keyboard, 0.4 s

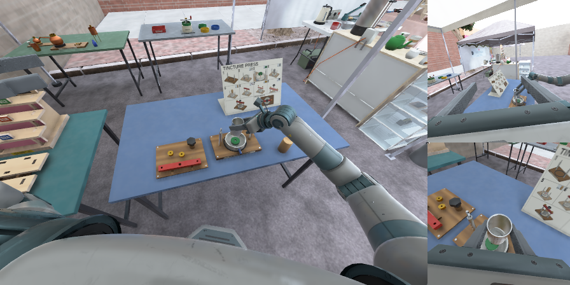R 117 525 517, -50 68 53, 73 0 68, 59. L -381 148 306, 76 7 64, 65 -5 -76, 128. Base. Camera 663, 0 79 61, 100 0 0

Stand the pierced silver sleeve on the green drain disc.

R> f17 s10 x6
